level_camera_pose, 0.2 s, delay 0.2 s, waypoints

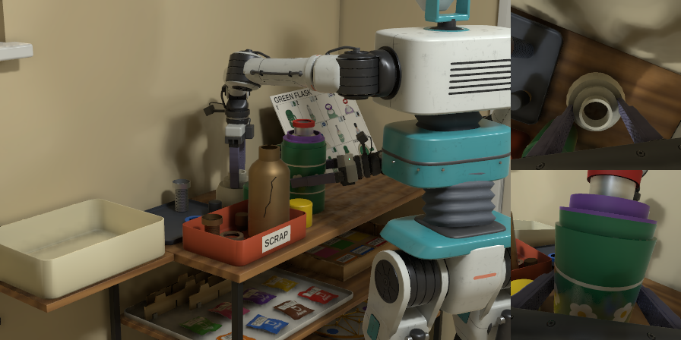R 114 632 2169, -98 18 6, 6 0 100, 123. L -47 661 2236, 0 100 0, 17 0 99, 79. Base. Camera 725, 0 27 96, 100 0 0
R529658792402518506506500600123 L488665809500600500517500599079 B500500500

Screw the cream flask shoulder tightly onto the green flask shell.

R529658792402518507507500600113 L488663809501600501517499599069
